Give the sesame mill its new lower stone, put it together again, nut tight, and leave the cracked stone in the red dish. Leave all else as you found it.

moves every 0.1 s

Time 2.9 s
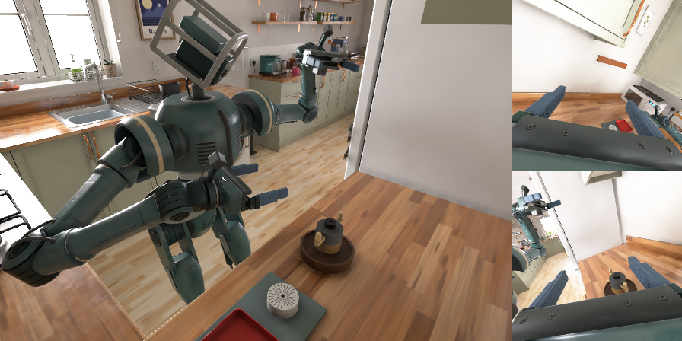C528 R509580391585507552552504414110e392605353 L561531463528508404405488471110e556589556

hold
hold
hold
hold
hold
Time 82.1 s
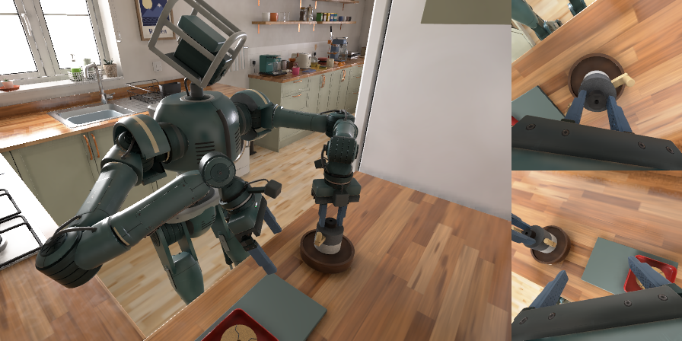C528 R511609364553584492485500401110e418595344 L551623402500600501599500517038e570578474

L500500500500450500500
L500500500500449500500
L500500499500448500500
L500500500500448500500
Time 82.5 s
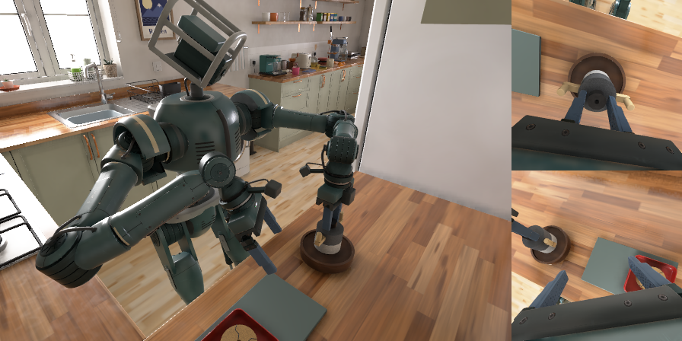C528 R511609364553584492485500401110e418595344 L551623402500600501558499582038e570578474

L500500500500448500500
L500500500499448500500
L500500500499448500500e501497502
L500500500500449500500
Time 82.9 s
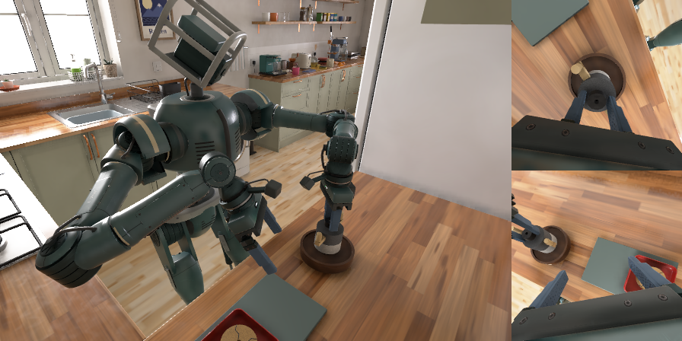C528 R511609364553584492485500401110e418595344 L551623402500600500483500599038e571578474

L500500500500449501500
L500500500500448500500
L501500500500448500500
L500500500500448500500
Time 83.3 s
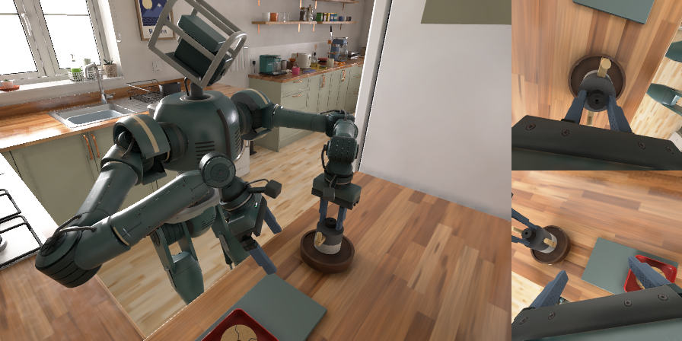C528 R511609364553584492485500401110e418594344 L551623402500600500419500558038e570577474

L500500500500448500500
L500500500500448500500
L500500500500448500500
L500500500500448500500
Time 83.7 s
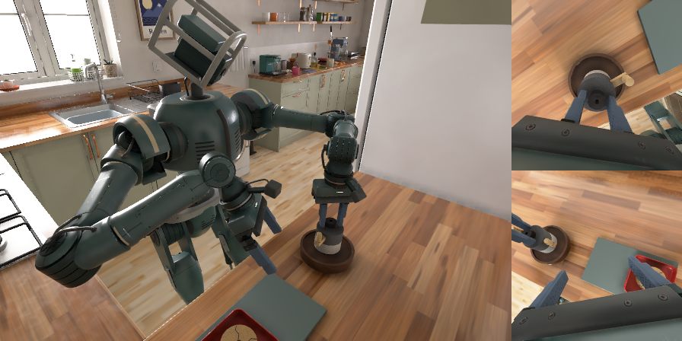C528 R511609364553584492485500401110e418594344 L551623402500600501401500483038e570578474

L500500500500448500500
L500500500500449500500
L500500500500449500500
L500500500500448500500
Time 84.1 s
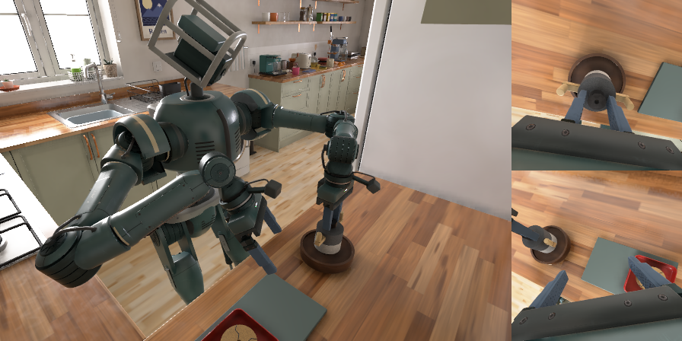C528 R511609364553584492485500401110e418594344 L551623402500600501442501419038e570578474

L500500500500448500500
L500500500500452500500
L500500500500470500500
hold
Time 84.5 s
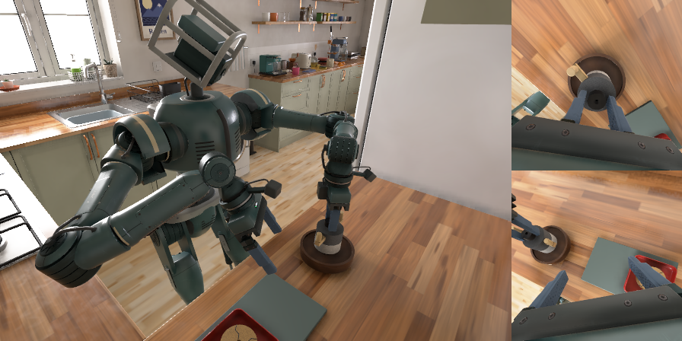C528 R511609364553584492485500401110e418594344 L551623402500600501494501400038e570579474

hold
L500500500500500500462
hold
hold
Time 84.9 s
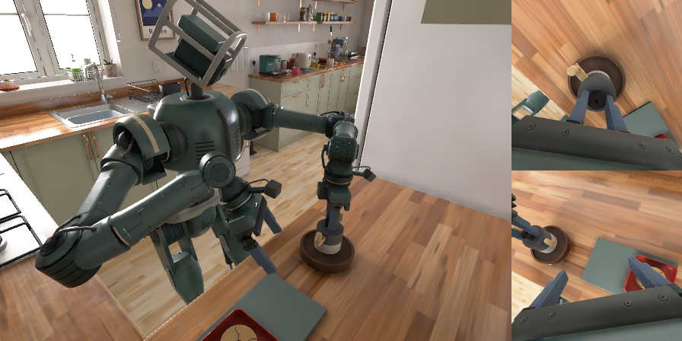C528 R511609364553584492485500401110e418594344 L551623402500600501495501400029e570579474

hold
L500500500500504500500
L500500500500522500500
L500500500500541500500
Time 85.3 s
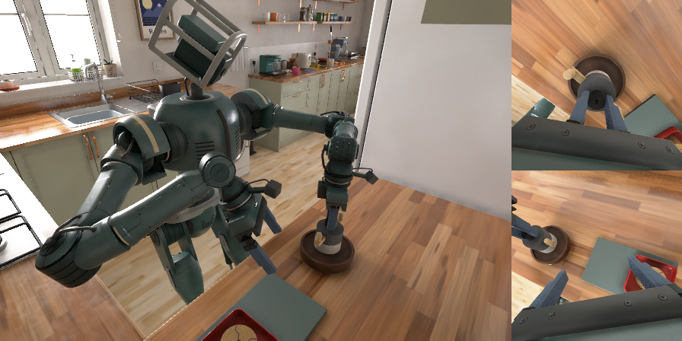C528 R511609364553584492485500401110e418594344 L551623402500600501472501404029e570579474

L500500500500550500500
L500500500500551500500
L500500500500552500500
L500500500500552500500
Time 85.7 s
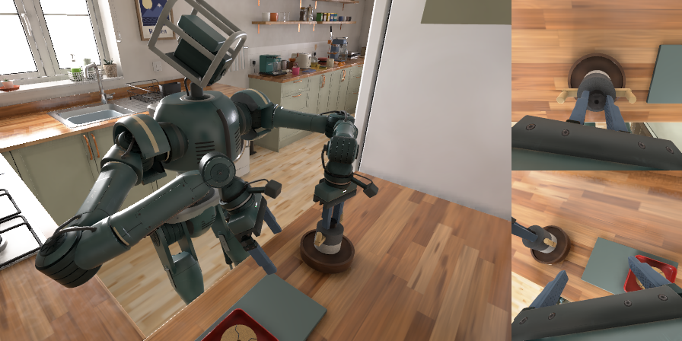C528 R511609364553584492485500401110e418594344 L551623402500600501413500451029e570578474

L500500500500552500500
L500500500500552500500
L500500500500552500500
L500500500500552500500
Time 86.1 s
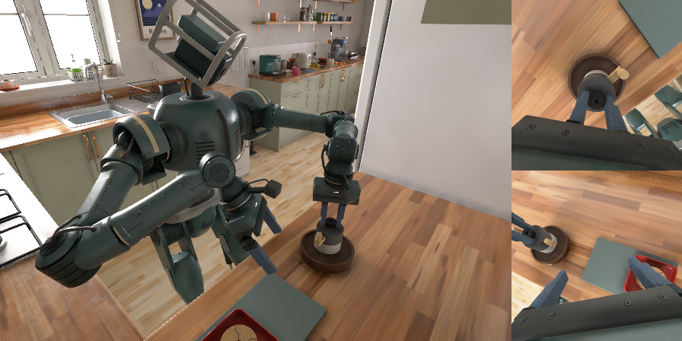C528 R511609364553584492485500401110e418594344 L551623402500600501404500527029e570578474

L500500500500552500500
L500500500500551500500
L501500500500551500500
L501500500500552500500
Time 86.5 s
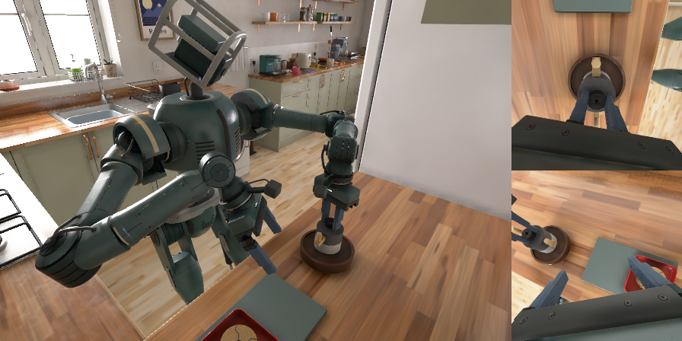C528 R511609364553584492485500401110e418594344 L551623402500600501451499587029e570578474

L501500500500552500500
L501500500500552500500
L501500500500552500500
L501500500500552500500
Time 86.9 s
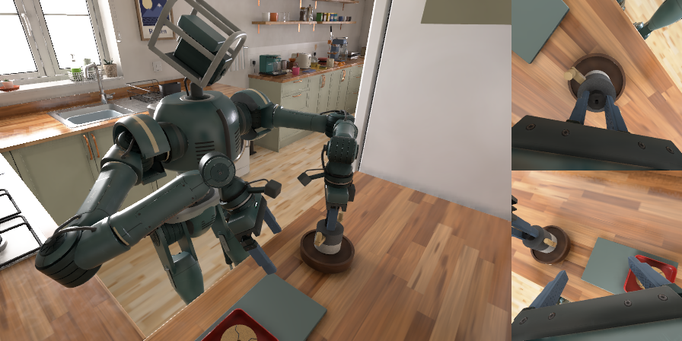C528 R511609364553584492485500401110e418594344 L551623402500600501527499596029e570578474

L501500500500552500500
L501500500500551500500
L501500500500552500500
L501500500500552500500
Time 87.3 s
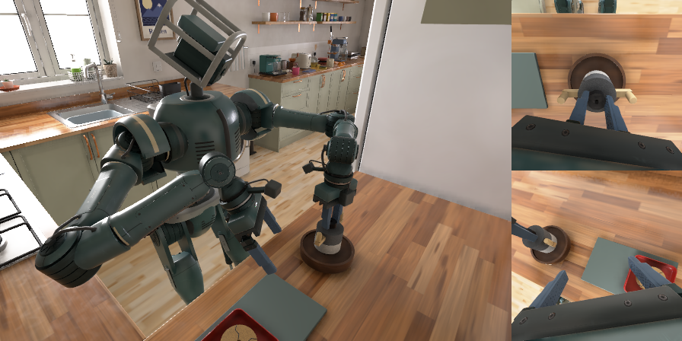C528 R511609364553584492485500401110e418594344 L551623402500600501587500549029e570578474

L501500500500552500500
L500500500500548500500
L500500500500530500500
hold
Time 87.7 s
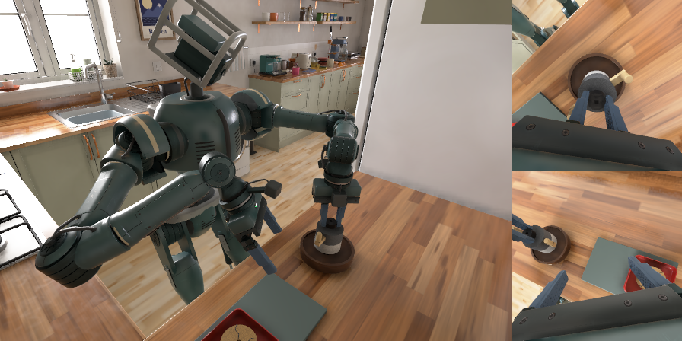C528 R511609364553584492485500401110e418594344 L551623402500600501600500495029e571578474

L500500500500502500500
hold
hold
L500500500500500500510
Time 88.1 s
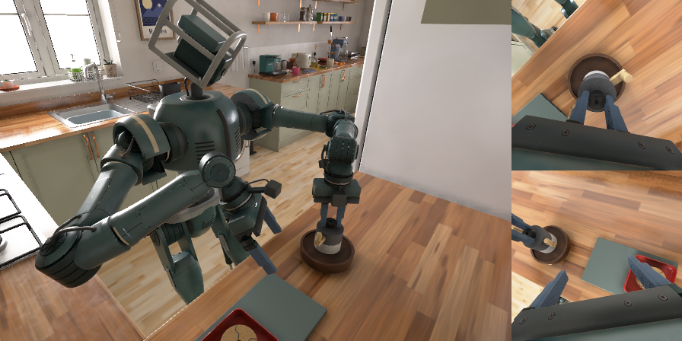C528 R511609364553584492485500401110e418594344 L551623402500600501600500494029e571578474

L500500500500500500509
hold
hold
L500500500500496500500
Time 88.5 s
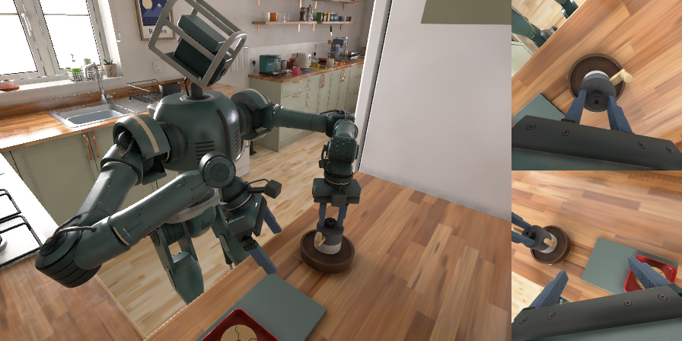C528 R511609364553584492485500401110e418594344 L551623402500600501600500495038e571578474

L500500500500478500500
L500500500500459500500
L500500500500450500500
L500500500500448500500
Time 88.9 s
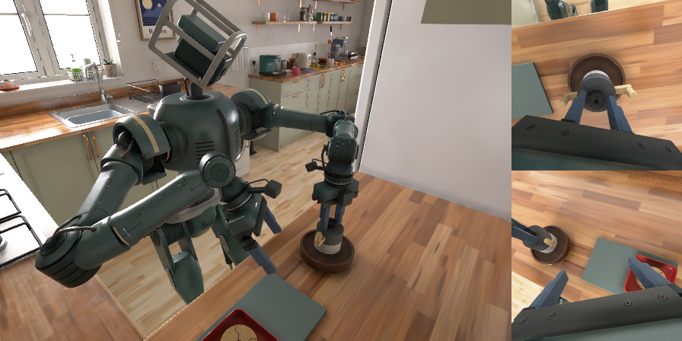C528 R511609364553584492485500401110e418594344 L551623402500600501585500553038e570578474

L500500500500448500500
L500500500500448500500
L500500500500448500500
L500500500500448500500e501496501
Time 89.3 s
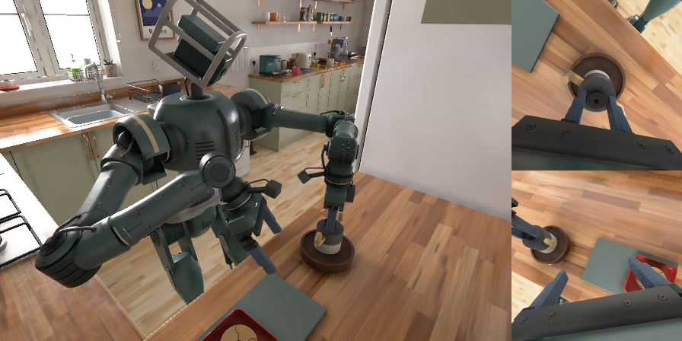C528 R511609364553584492485500401110e418594344 L551623402500600501522499598038e570578474

L500500500500448500500
L500500500499448500500
L500500500500449500500
L500500500500449500500
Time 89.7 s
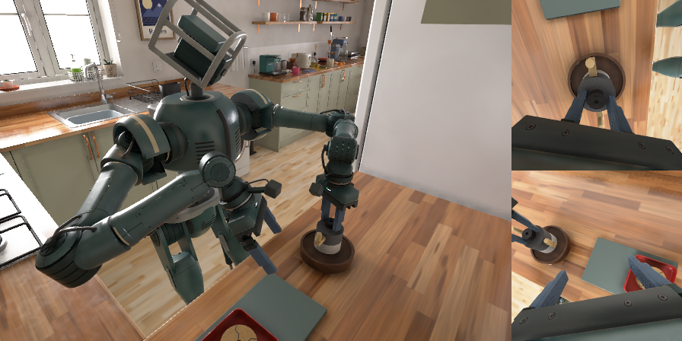C528 R511609364553584492485500401110e418595344 L551623402500600501447499585038e571577474

L500500499500448500500
L500500500500448500500
L500500500500448500500
L500500500500448500500
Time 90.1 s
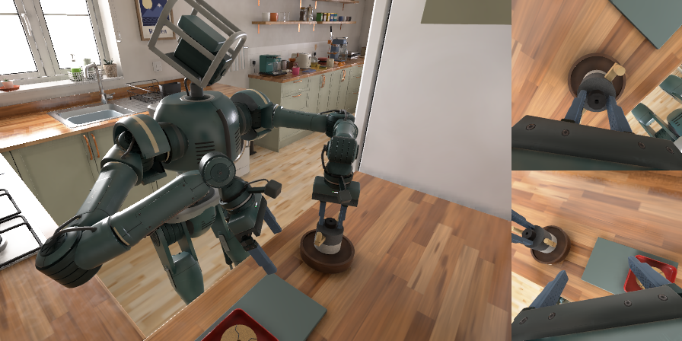C528 R511609364553584492485500401110e418595344 L551623402500600501402500522038e570577474

L500500500500448500500
L500500500500449500500
L500500500500449500500
L500500500500448500500
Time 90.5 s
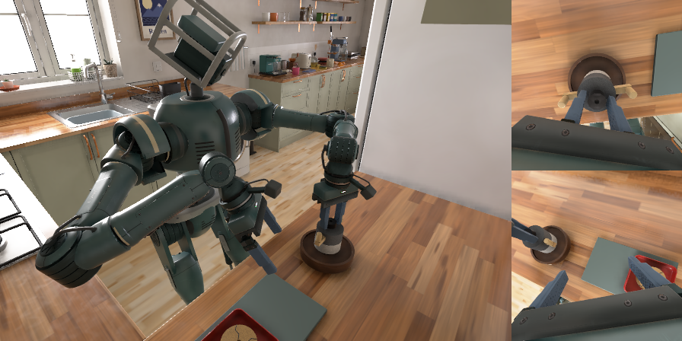C528 R511609364553584492485500401110e418595344 L551623402500600501415500447038e570578474

L500500500500448500500
L500500500500448500500
L500500500500448500500
L500500500500452500500
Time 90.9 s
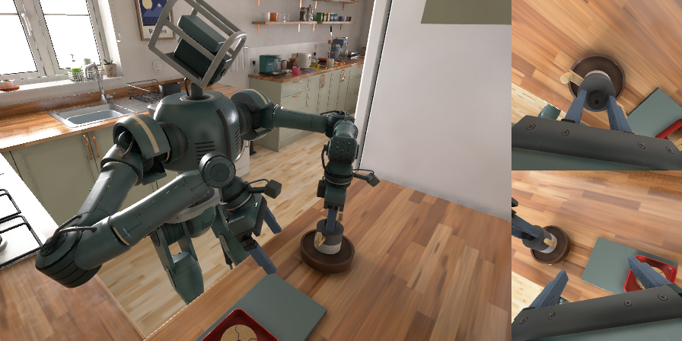C528 R511609364553584492485500401110e418595344 L551623402500600501477500403038e570578474

L500500500500470500500
hold
hold
L500500500500500500462
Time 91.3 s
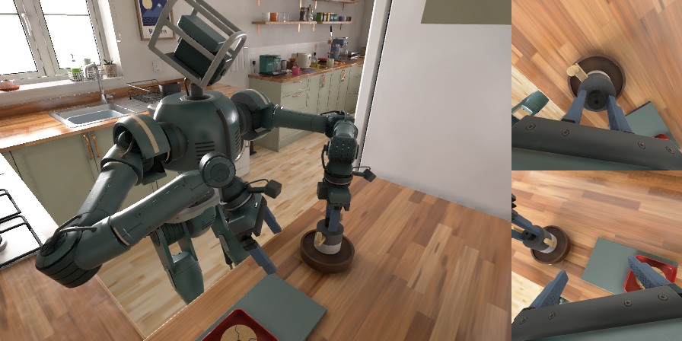C528 R511609364553584492485500401110e418595344 L551623402500600501495501400036e570578474

hold
hold
hold
L500500500500504500500
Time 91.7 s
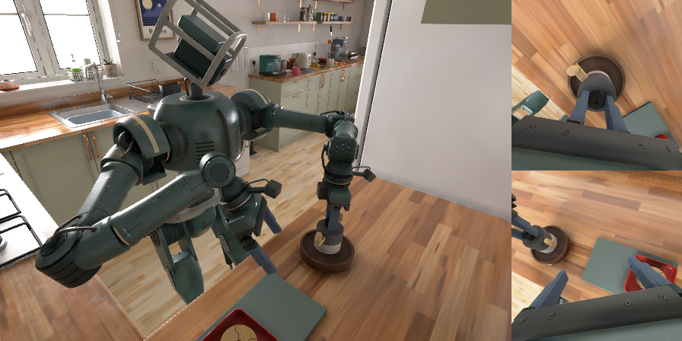C528 R511609364553584492485500401110e418595344 L551623402500600501494501400029e570578474

L500500500500522500500
L500501500500541500500
L500501500500550500500
L500501500500552500500
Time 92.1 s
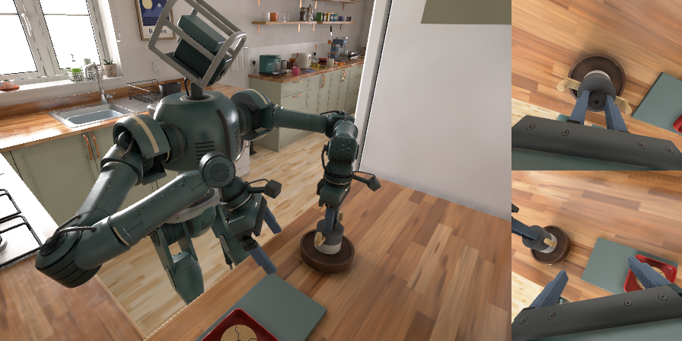C528 R511609364553584492485500401110e418595344 L551623402500600501438500421029e570578474

L500501500500552500500
L500500500500552500500
L500500500500552500500
L500500500500552500500
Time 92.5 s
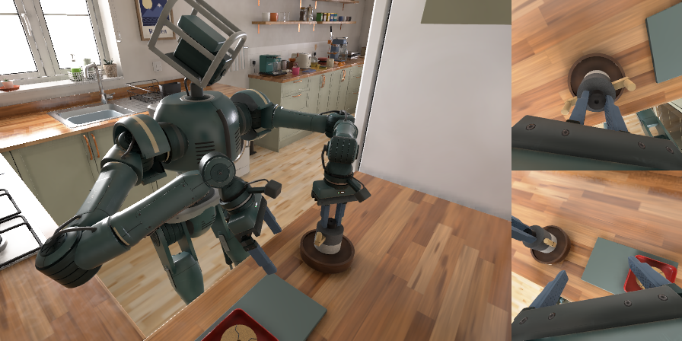C528 R511609364553584492485500401110e418595344 L551623402500600501401500488029e570578474

L500501500500552500500
L500501500500551500500
L500501500500551500500
L500501500500552500500
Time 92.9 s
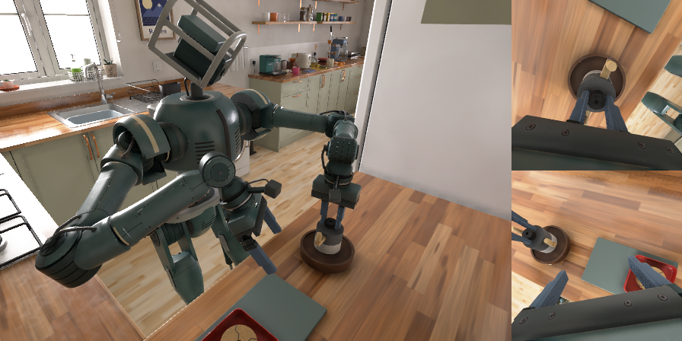C528 R511609364553584492485500401110e418595344 L551623402500600501421499561029e570578474

L501500500500552500500
L501500500500552500500
L501500500500552500500
L501500500500552500500
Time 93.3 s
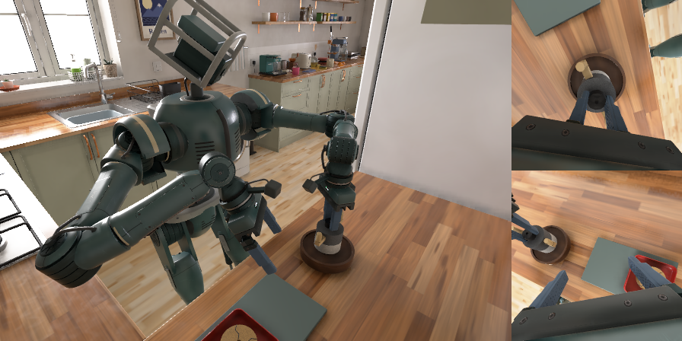C528 R511609364553584492485500401110e418595344 L551623402500600501488499599029e570578474

L501500500500552500500
L501500500500551500500
L501501500500551500500
L501501500500552500500
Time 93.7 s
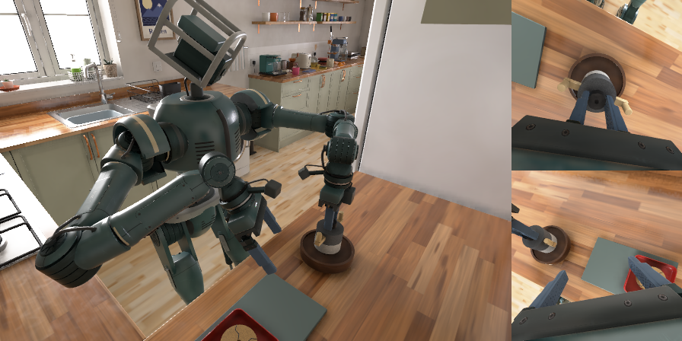C528 R511609364553584492485500401110e418595344 L551623402500600501561499579029e570578474

L501501500500552500500
L501501500500552500500
L501501500500552500500
L500500500500548500500
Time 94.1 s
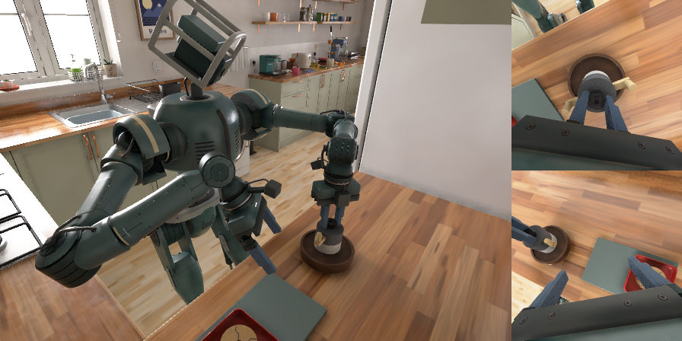C528 R511609364553584492485500401110e418595344 L551623402500600501599500513029e571578474

L500500500500530500500
hold
hold
hold
L500500500500500500510
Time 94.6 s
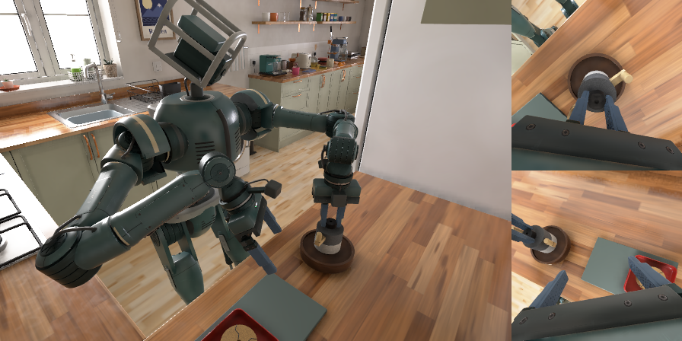C528 R511609364553584492485500401110e418595344 L551623402500600501600500495029e571577474

L500500500500500500509
hold
hold
L500500499500488500500
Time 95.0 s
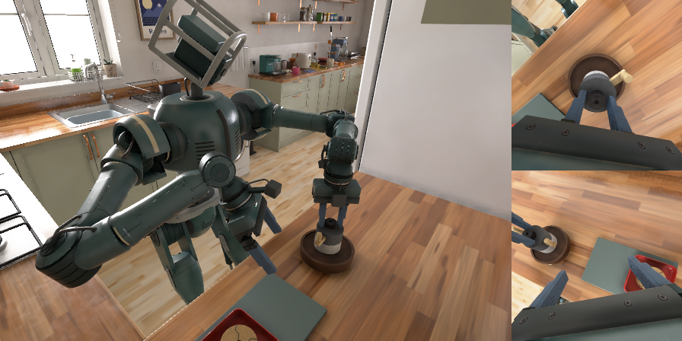C528 R511609364553584492485500401110e418595344 L551623402500600501600500495038e571577474

L500500499500468500500
L500500500500454500500
L500500500500449500500
L500500500500448500500
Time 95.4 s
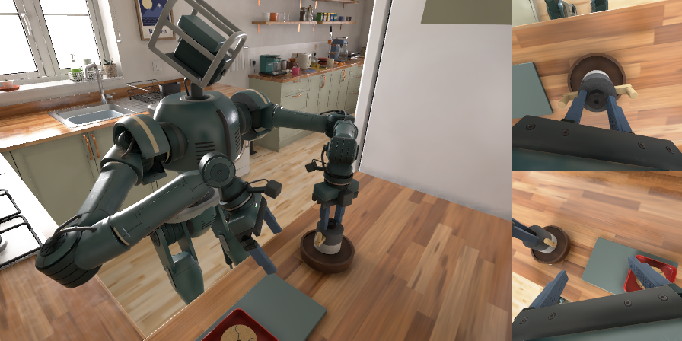C528 R511609364553584492485500401110e418595344 L551623402500600501585499553038e570578474

L500500500499448500500
L500500500499448500500
L500501500500448501500
L500501500500448501500
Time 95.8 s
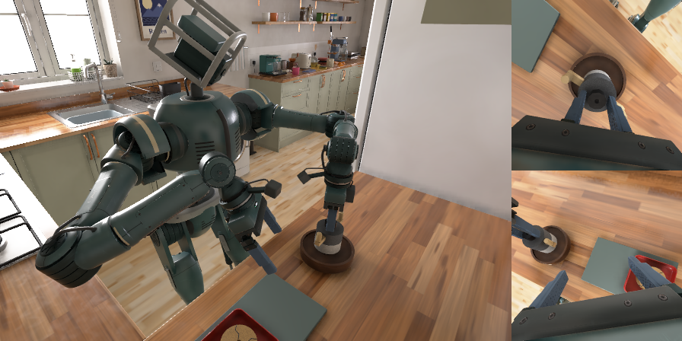C528 R511609364553584492485500401110e418595344 L551624402500600500522500598038e570578474

L500500500500448500500e500496499
L500499500500448500500
L500500500500449500500
L500500501500449500500
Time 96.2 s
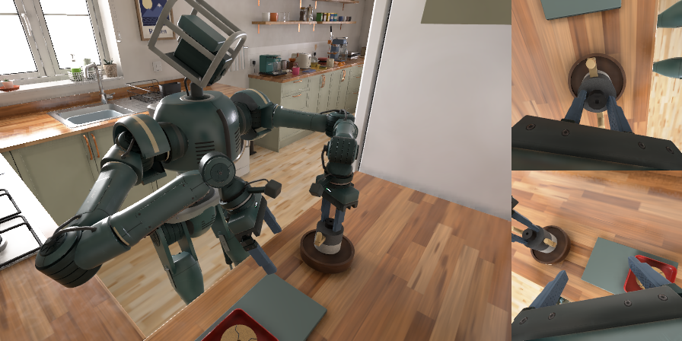C528 R511609364553584492485500401110e418594344 L551624402500600500446499584038e571577474

L500500500500448500500
L500500500500448500500
L500500500500448500500
L500500500500448500500
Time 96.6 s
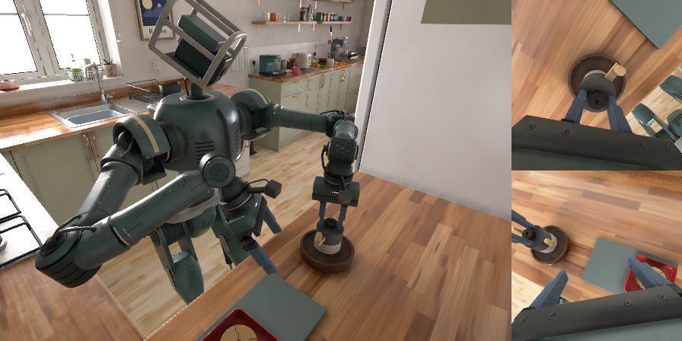C528 R511609364553584492485500401110e418594344 L551624402500600501402500522038e571578474

L500500500500449500500
L500500500500449500500
L500500500500448500500
L500500500500448500500
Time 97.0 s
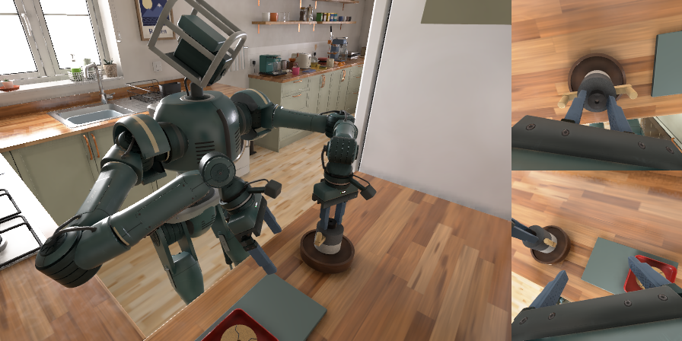C528 R511609364553584492485500401110e418594344 L551623402500600501415500447038e570578474

L500500500500448500500
L500500500500448500500
L500500500500448500500
L500500500500460500500
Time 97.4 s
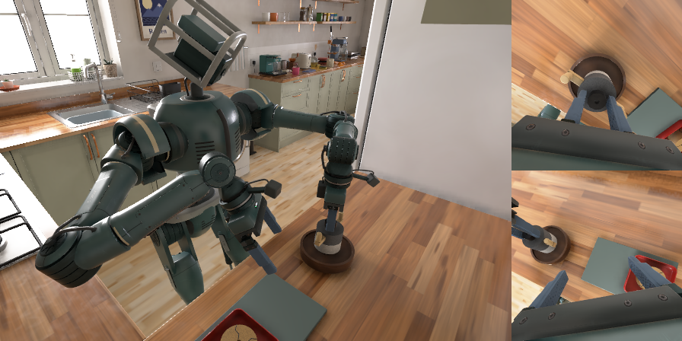C528 R511609364553584492485500401110e418594344 L551623402500600501478501402038e570579474

L500500500500481500500
hold
hold
L500500500500500500462
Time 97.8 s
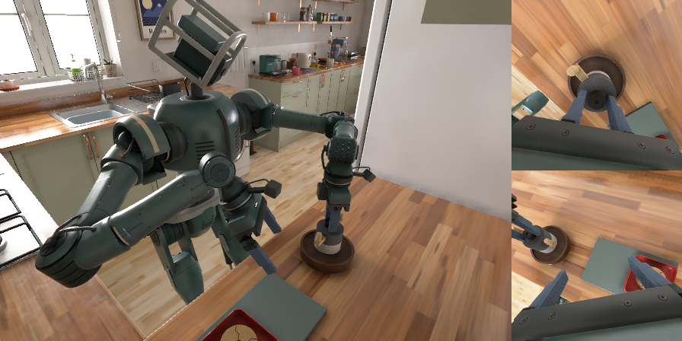C528 R511609364553584492485500401110e418594344 L551623402500600501495501400038e570579474

hold
hold
hold
hold
hold
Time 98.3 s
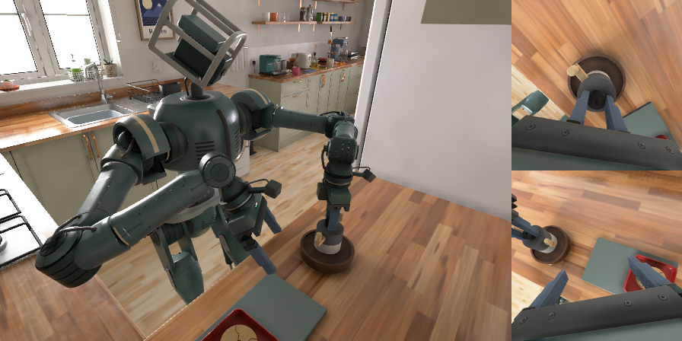C528 R511609364553584492485500401110e418594344 L551624402500600501495501400029e570579474

L500500500500512500500
L500500500500533500500
L500500500500547500500
L500500500500550500500
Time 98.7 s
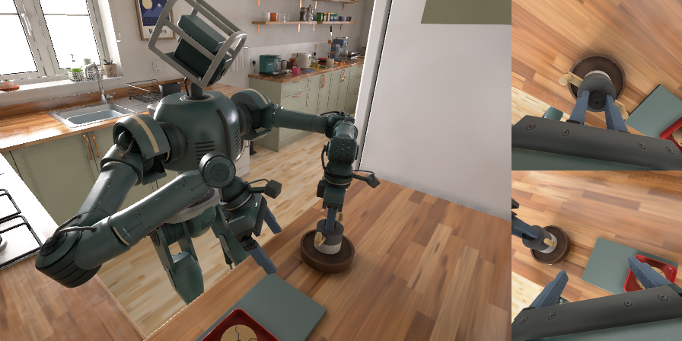C528 R511609364553584492485500401110e418594344 L551624402500600501455501411029e570579474

L500500500500551500500
L500500500500551500500
L500500500500551500500
L500500500500551500500
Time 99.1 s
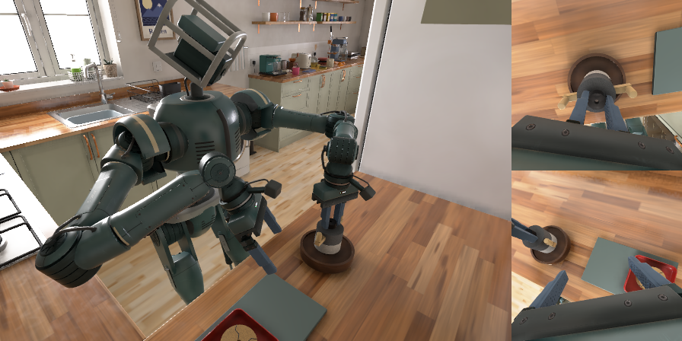C528 R511609364553584492485500401110e418594344 L551624402500600501405500467029e570578474

L500500500500552500500
L500500500500552500500
L500500500500551500500
L500500500500551500500
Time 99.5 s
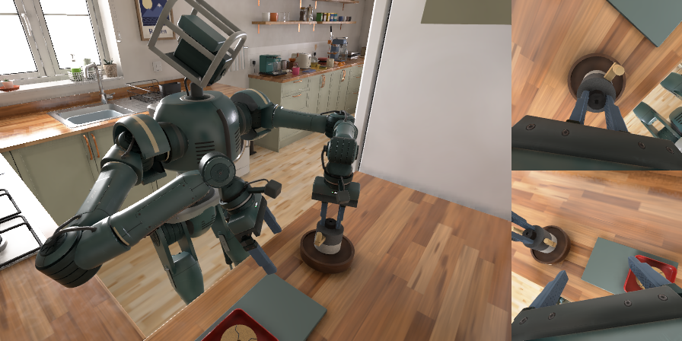C528 R511609364553584492485500401110e418594344 L551624402500600501410499543029e570578474

L500500500500552500500
L500500500500552500500
L501500500500551500500
L501500500500551500500
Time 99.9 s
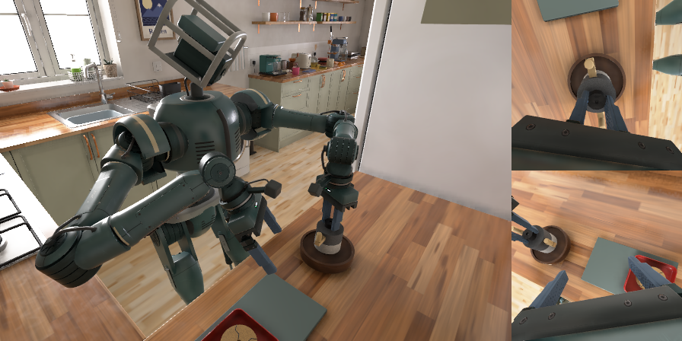C528 R511609364553584492485500401110e418594344 L551624402500600501466499594029e570578474

L501500500500551500500
L501500500500551500500
L501500500500546500500
L501500500500537500500
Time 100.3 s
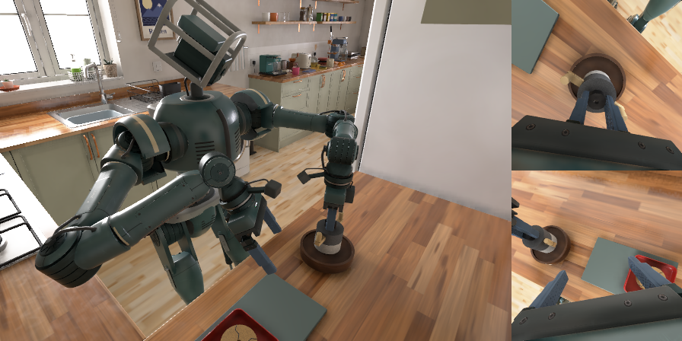C528 R511609364553584492485500401110e418594344 L551624402500600501539499592029e570578474

L501500500500530500500
L501500500500528500500
L501500500500521500500
L501500500500510500500
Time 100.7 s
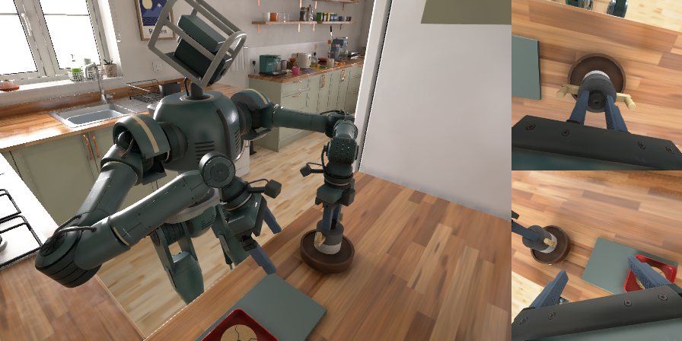C528 R511609364553584492485500401110e418594344 L551624402500600501572500570029e570578474

hold
hold
L500500500500508500500
L500500500500514500500
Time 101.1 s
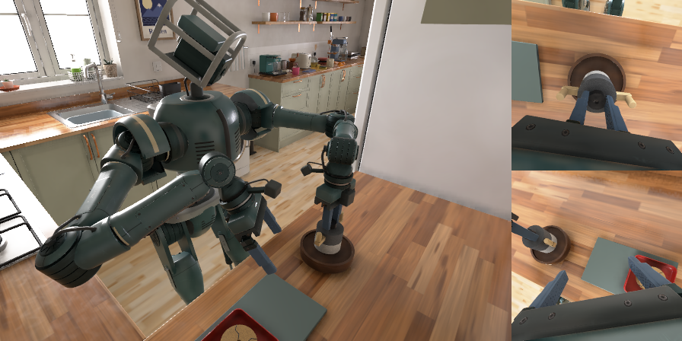C528 R511609364553584492485500401110e418594344 L551624402500600501576500565029e571578474

L500500500500511500500
hold
hold
L501500500500501500513
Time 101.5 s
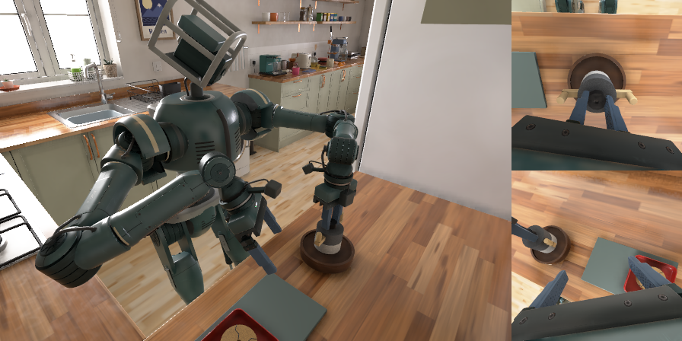C528 R511609364553584492485500401110e418594344 L551624402500600501581500558029e570578474

hold
hold
hold
L499499500
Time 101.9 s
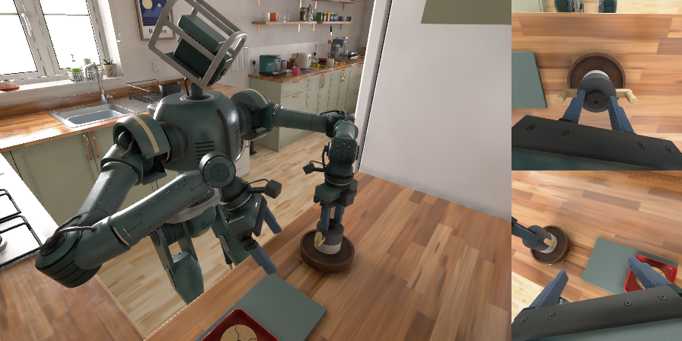C528 R511609364553584492485500401110e418594344 L551624402500600501582500558042e571578474

L499494500
L500488500
L500478500
L500470500499500499500
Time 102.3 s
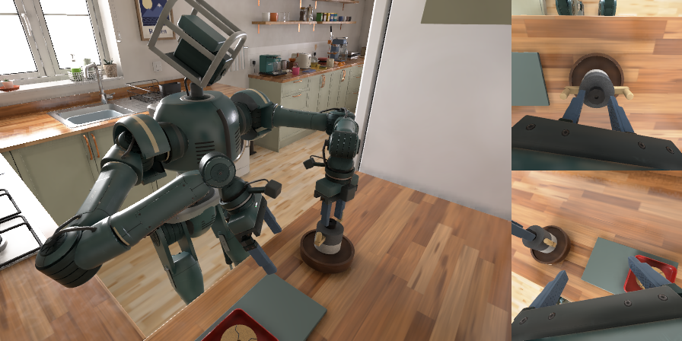C528 R511609364553584492485500401110e418594344 L551618402500600501582500558042e570575474

L501469504497500498500
L503473509495500496540
L507481516493500494540
L509487520490500492540
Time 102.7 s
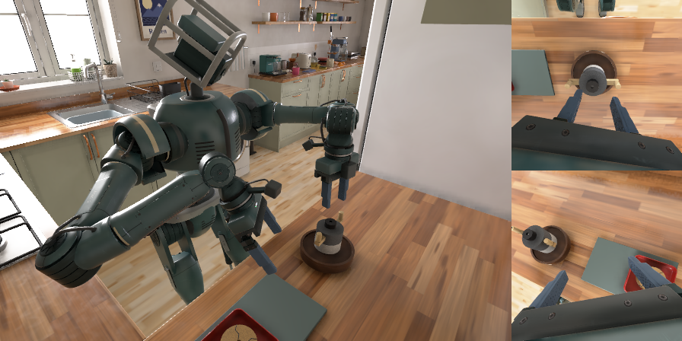C528 R511609364553584492485500401110e418594344 L553607406506600493582499558056e572570479

L510490523488500490540
L510492525487500489540
L511493526486500489536
L511493526487500490500
